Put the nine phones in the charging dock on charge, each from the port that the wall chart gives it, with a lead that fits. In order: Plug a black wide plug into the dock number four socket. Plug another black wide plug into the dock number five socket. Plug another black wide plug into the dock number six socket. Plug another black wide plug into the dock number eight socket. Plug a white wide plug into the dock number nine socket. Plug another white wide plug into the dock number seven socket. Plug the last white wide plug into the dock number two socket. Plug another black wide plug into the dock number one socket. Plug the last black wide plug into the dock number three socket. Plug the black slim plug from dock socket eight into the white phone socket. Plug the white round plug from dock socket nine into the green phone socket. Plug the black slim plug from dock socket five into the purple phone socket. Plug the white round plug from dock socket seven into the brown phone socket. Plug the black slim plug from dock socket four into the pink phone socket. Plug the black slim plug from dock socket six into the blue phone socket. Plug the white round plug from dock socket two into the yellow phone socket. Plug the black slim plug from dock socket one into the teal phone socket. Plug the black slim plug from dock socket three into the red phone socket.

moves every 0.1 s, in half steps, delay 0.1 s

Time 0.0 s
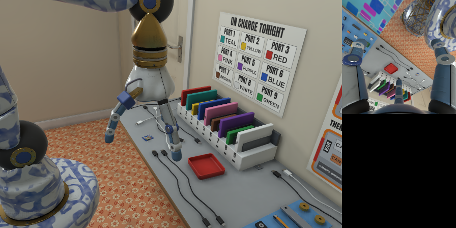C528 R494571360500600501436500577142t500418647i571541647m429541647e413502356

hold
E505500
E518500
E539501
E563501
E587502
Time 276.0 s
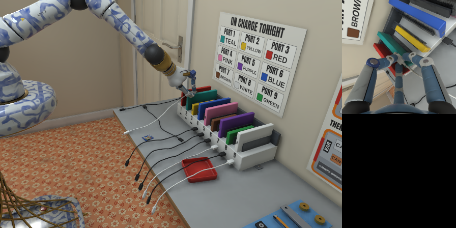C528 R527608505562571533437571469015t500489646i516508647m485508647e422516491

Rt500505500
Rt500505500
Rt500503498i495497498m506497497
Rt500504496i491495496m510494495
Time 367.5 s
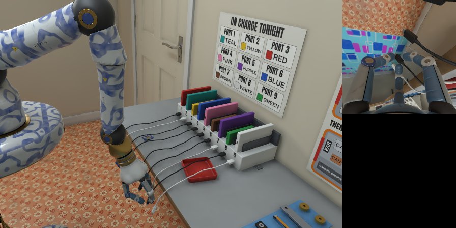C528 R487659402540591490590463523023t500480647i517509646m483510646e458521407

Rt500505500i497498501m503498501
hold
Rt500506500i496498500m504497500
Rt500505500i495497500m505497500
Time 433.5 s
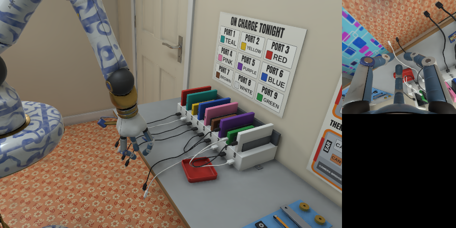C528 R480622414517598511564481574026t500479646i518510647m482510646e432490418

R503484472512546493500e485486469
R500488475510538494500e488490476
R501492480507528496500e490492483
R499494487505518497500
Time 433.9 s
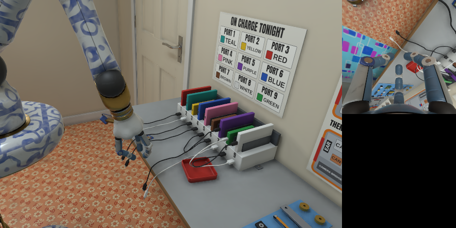C528 R481619408526596513584471546026t500479646i518510647m482510646e429487412

R500496494502510499500
hold
R501500498
hold
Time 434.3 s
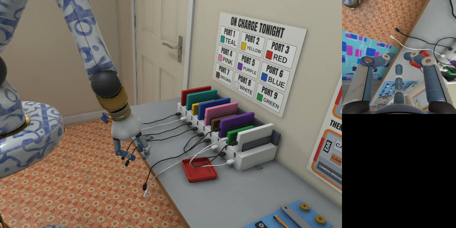C528 R481618406528595512587469538026t500479646i518510647m482510646e428486410

hold
R496514499
R492532498500502500500
R490550497
R490560497e549538494
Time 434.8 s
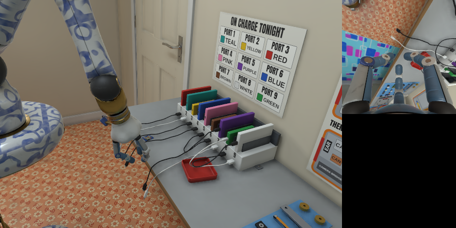C528 R480622406528595512588469537026t500479646i518510647m482510646e430488408

R492564498
R494564498
R495556495
R497542495
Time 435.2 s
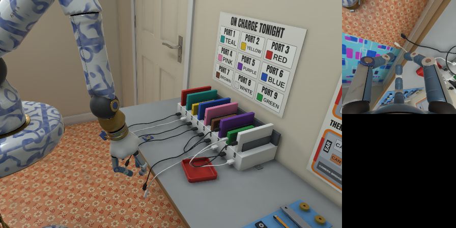C528 R478635406528595512588470537026t500479646i518510647m482510646e442497410

R499522498
R498508499
hold
hold
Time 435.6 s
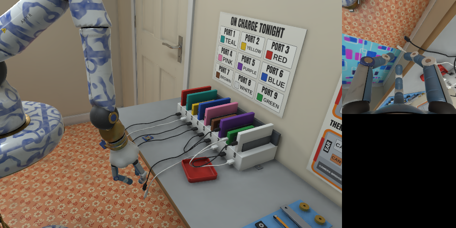C528 R478641405528595512588469537026t500479646i518510647m482510646e446503414

hold
R507516506494496498500
R512536509491494496500
R515544512487494493500
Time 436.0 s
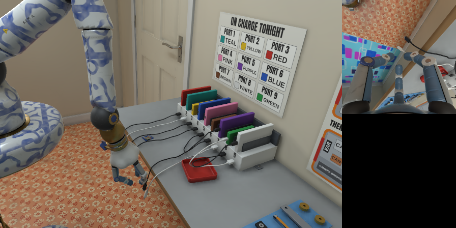C528 R478644405528595510587470539026t500479646i518510647m482510646e447504416

R514540508487494493500e520556582
R509524504e509538558
R504508501497498497500e502516525
hold
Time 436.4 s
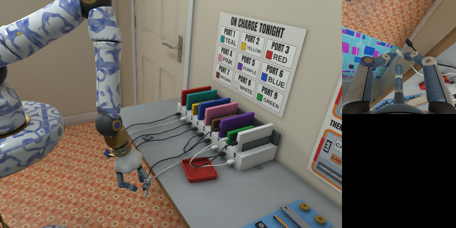C528 R481650407532595506584469544026t500479646i518510647m482510646e451514429

hold
hold
R499504502498504499500
R499508504498508499500e500516531
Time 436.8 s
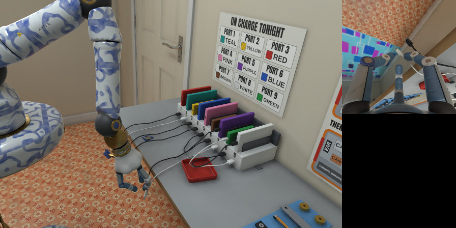C528 R481650407532594505584469544026t500479646i518510647m482510646e451515430

R500512506496510499500e497520541
R503514505497508497500e499524541
R503518503497506497500e501530535
R508520502499504498500e503530528
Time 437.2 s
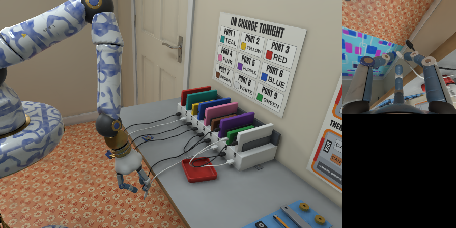C528 R481653407533594501586469540026t500479646i518510647m482510646e451519437

R508522502e505530522
R506520502e506528518
R504512499e503516511
Re501506504
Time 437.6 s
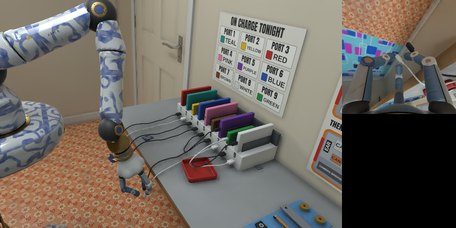C528 R483658408534594500587468538026t500479646i518510647m482510646e452525442

R500500500
Rt500502500i498499500m502499500
Rt500504500i496498500m504498500
Ri496498500
Rt500504500i495497500m504498500
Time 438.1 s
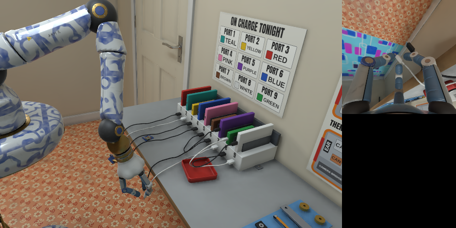C528 R483658408534594500587468538022t500481646i517510647m483510646e452526442

Rt500504500i495497500m504498500
Rt500504500i495497500m504498500
Rt500504500i495497500m504498500
Rt500504501i497498500m501500500
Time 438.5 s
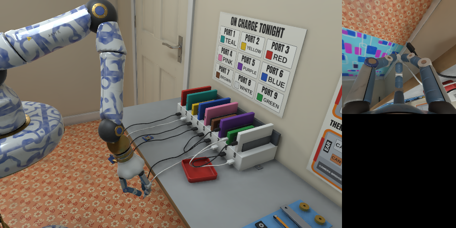C528 R483658408534594500587468538012t500486646i511507647m487507647e452526442

Rt500504500i499500499
Rt500505500m500500499
Rt500505500
Rt500501500i498499499m502499499
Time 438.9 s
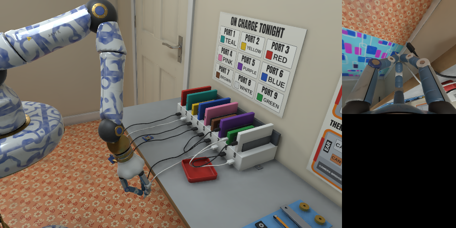C528 R483658408534594500587468538007t500492647i510506647m488507647e452526442

Rt500503498i494496498m506497498
Rt500506496i489494495m510494495
Rt500502500i499500500m499501500
Rt500502499i497499498m502500499
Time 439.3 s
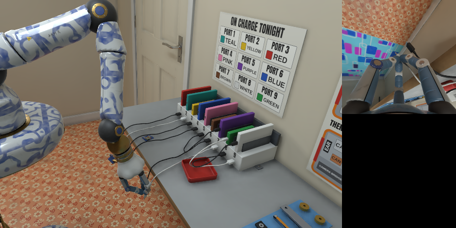C528 R483658408534594500587468538001t500494646i509504647m490505646e452526442

Ri497498498
Ri496497498m503498499
Rt500502499
Rm503499499
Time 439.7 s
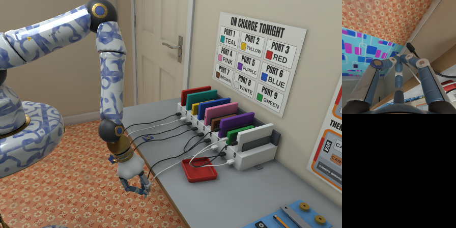C528 R483658408534594500587468538002t500495646i508505646m490505645e452526442

hold
hold
Rt500498500i499500499m500501500
Rt500490501i505503500m495503501
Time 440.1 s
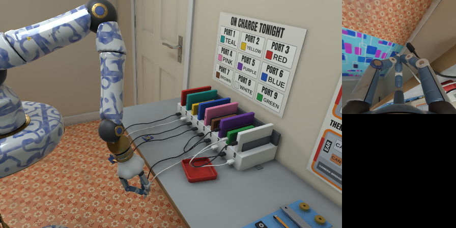C528 R483658408534594500587468538002t500495646i508505647m490505646e452526442

Rt500486501i509505500m492505501
Rt500488501
Ri506503500
Rt500498500
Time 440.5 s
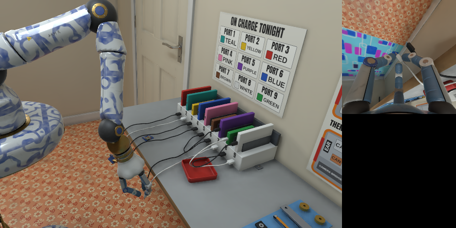C528 R483658408534594500587468538020t500482647i515509646m484509646e452526442

Rm499501500
R500498500
R496490499
R494482500e489488511
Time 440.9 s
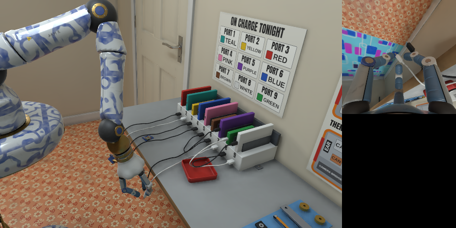C528 R483658408534594500587468538025t500480647i518510646m482510647e452526442

R491478502e485486517
R494478500e488486513
R496486499e492490506
Re497496503
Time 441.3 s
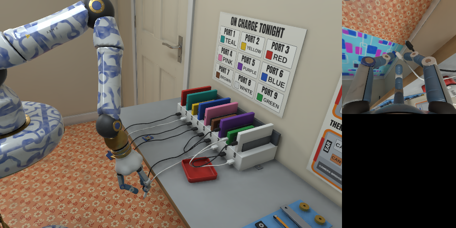C528 R481654408534594500587468538025t500480647i518510646m482510647e450523445

R500500500
hold
hold
hold
R504504499501502504500
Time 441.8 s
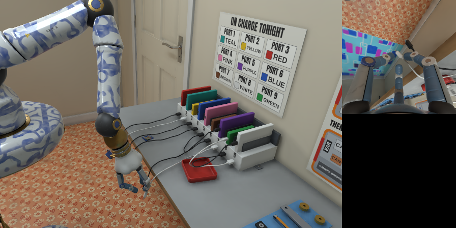C528 R481653408534594500587468538025t500480647i518510646m482510647e449523445

R509508498502504507500
R509514496
R509520498
R508522500
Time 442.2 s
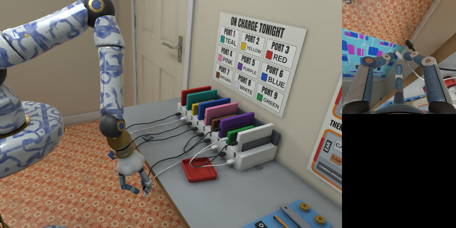C528 R482655407531595501588471537025t500480647i518510646m482510647e451523442

R506522500
R504514501
hold
hold
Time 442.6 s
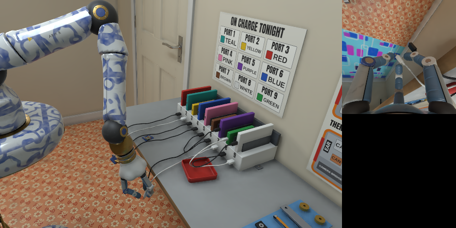C528 R484659407531595500588471537025t500480647i518510646m482510647e453527443

Rt500504500i498499500m503499500
Rt500506500i496498500m504498500
Rt500506500m504497500
Rt500506500i496498500m505497500
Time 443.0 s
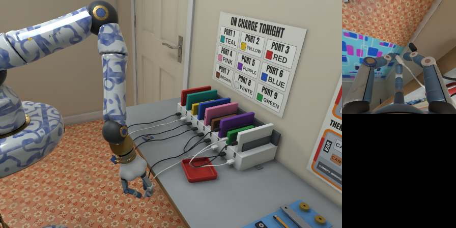C528 R484659407531595500588471537021t500483647i516509646m484510647e453527443

Rt500506500i496498500m505497500
Rt500506500i496498500m505497500
Rt500506500i496498500m505497500
Rt500506499i500500499m501500499
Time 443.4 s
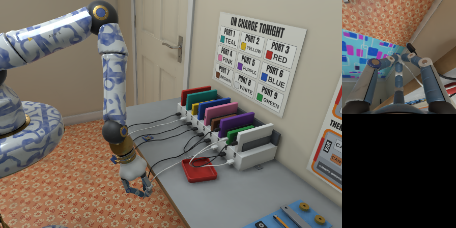C528 R484659407531595501588471537009t500490647i513507647m488507647e453527443

Rt500503498i496498498m505498497
Rt500505496i491495495m509495494
Rt500509495i486492493m515492492
Rt500510495i486492493m515492492
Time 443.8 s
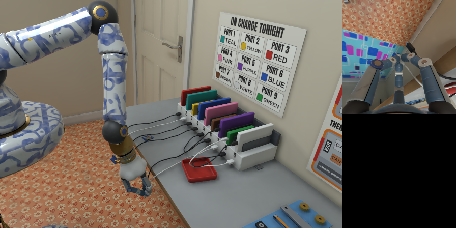C528 R484659407531595501588471537005t500494646i512506646m490506647e453527443

hold
hold
hold
R501486498498496506500
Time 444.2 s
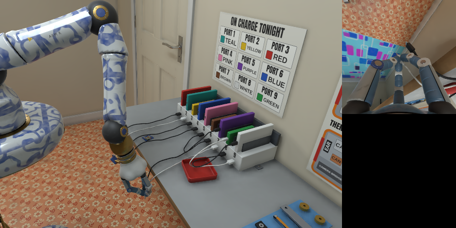C528 R484659407531595501588471537002t500496646i511505647m490505647e453527443

R502472499499490510500
R503460497500484515500
R503452497499478518500
R506442493497474520500e483432433
